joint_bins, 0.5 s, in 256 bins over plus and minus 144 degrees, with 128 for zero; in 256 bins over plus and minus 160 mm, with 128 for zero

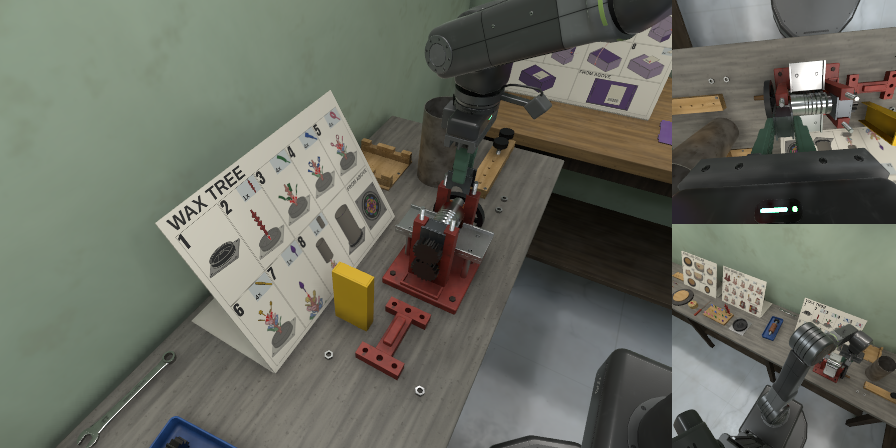R joints 22 30 88 0 62 -22, 470 -234 192, 0 0 -100, 0 100 0, 26. Torso joints 454. Camera 327 355 626, 42 -59 -69, -84 -54 -5

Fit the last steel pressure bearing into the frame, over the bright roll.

128 129 129 128 126 128 35 128
